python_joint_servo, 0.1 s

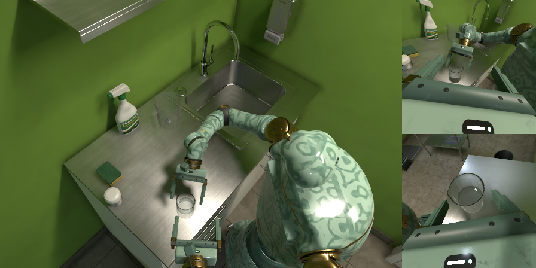R joints 53 48 -42 126 -120 77 -36, 442 -83 983, 19 74 -64, 97 -25 0, 100. L joints 63 42 -32 117 -82 77 -57, 421 65 1150, -11 -96 -26, -99 11 -1, 110. Torso joints 280. Camera 475 347 1999, -9 -58 -81, -100 8 5
right.servo_j([0.921, 0.833, -0.736, 2.205, -2.089, 1.343, -0.624])
right.gripper.move(0.100)
left.servo_j([1.093, 0.734, -0.552, 2.036, -1.432, 1.349, -0.995])
left.gripper.move(0.110)
torso.move(0.280)

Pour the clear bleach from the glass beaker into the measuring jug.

right.servo_j([0.915, 0.787, -0.778, 2.179, -2.142, 1.324, -0.610])
